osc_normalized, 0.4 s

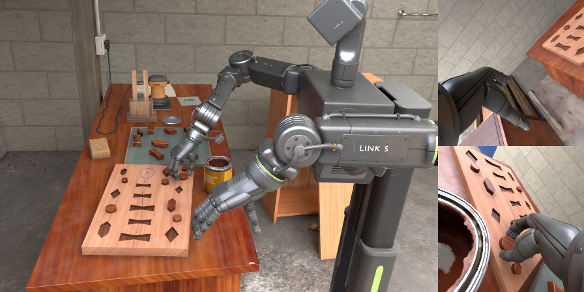R 464 -131 40, 0 0 -100, 83 56 0, 33, tips 13 16 105, 20 62 105, 5 62 105, -9 35 48, -18 35 44. L 353 446 272, 0 0 -100, -100 0 0, 81, tips 13 10 103, 18 -89 104, 3 -90 105, -11 -90 102, -24 -88 86. Base. Camera 393 1040 720, -3 -90 -44, -100 1 4

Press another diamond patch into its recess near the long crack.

[-0.001, -0.001, 0.050, 0.000, 0.000, 0.000, 0.11, 0.000, 0.000, 0.000, 0.000, 0.000, 0.000, 0.000, 0.000, 0.000, 0.001, -0.003, 0.022, 0.002, -0.007, 0.020, 0.000, 0.000, 0.000, 0.000, 0.000, 0.000, -1.00, 0.000, 0.000, 0.000, 0.000, 0.000, 0.000, 0.000, 0.000, 0.000, 0.000, 0.000, 0.000, 0.000, 0.000, 0.000, 0.000, 0.000, 0.000]
